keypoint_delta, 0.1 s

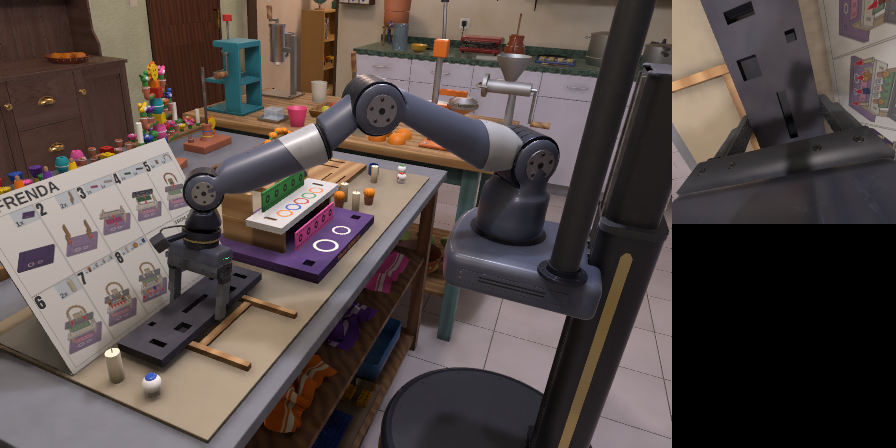R -240 560 781, -9 98 -19, -91 0 41, 94. Base. Camera 595, 2 44 90, 100 -4 0

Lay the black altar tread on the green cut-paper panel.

R502473501489501505508500497
